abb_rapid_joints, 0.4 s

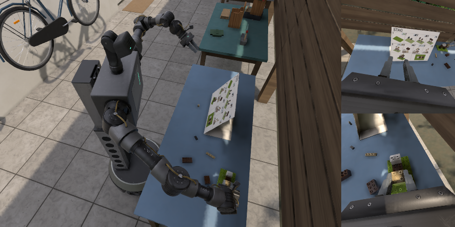R joints 73 43 -95 38 -49 50 -152, 652 -402 82, 26 71 -66, 94 -35 0, 31. L joints 112 92 -88 125 -55 5 -78, 492 434 389, 72 -38 -57, -47 -88 0, 30. Torso joints 734. Base. Camera 343 -764 1170, -2 62 -79, 100 3 0
T_ROB_R: MoveAbsJ [72.7,42.7,-94.8,38.5,-48.7,50.4,-151.7], vmax, fine, tool0;
T_ROB_R: g_MoveTo 30.6;
T_ROB_L: MoveAbsJ [111.9,91.5,-88.5,124.9,-54.8,4.6,-78.0], vmax, fine, tool0;
T_ROB_L: g_MoveTo 29.6;
Set_torso [734.0];
Set_base [0.0,0.0,0.0];

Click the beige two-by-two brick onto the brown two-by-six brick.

T_ROB_R: MoveAbsJ [72.9,42.8,-94.7,38.9,-48.9,49.9,-151.6], vmax, fine, tool0;
T_ROB_R: g_MoveTo 45.6;
T_ROB_L: MoveAbsJ [112.0,91.4,-88.4,124.8,-54.8,4.7,-77.9], vmax, fine, tool0;
